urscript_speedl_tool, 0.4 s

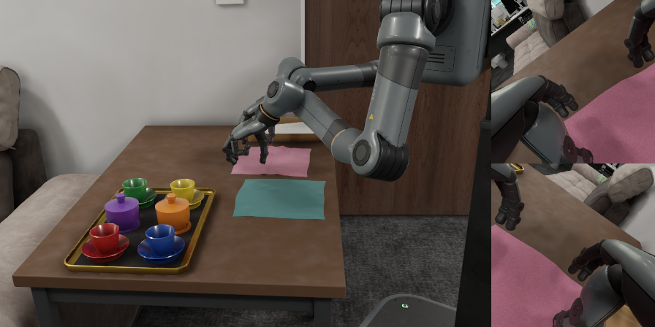R 12 547 1512, -2 99 -12, -99 -1 10, 60, tips 17 9 124, 27 85 125, 6 85 125, -13 40 67. L -15 547 1361, 2 99 11, 98 0 -20, 60, tips 17 -8 123, 27 -85 125, 6 -85 125, -13 -40 67. Base. Camera 584, -2 38 92, 100 4 0

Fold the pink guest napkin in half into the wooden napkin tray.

speedl(in_tool([0.000, -0.075, 0.004, 0.00, -0.01, 0.03]), a=5) # right
rq_move(96) # right
set_thumb([0.000, 0.000, 0.000]) # right
set_index([0.000, 0.000, 0.000]) # right
set_middle([0.000, 0.000, 0.000]) # right
set_ring([0.000, 0.000, 0.000]) # right
speedl(in_tool([0.006, 0.073, 0.007, -0.01, -0.01, 0.03]), a=5) # left
rq_move(96) # left
set_thumb([0.000, 0.000, 0.000]) # left
set_index([0.000, 0.000, 0.000]) # left
set_middle([0.000, 0.000, 0.000]) # left
set_ring([0.000, 0.000, 0.000]) # left
set_base([0.000, 0.000, 0.000])
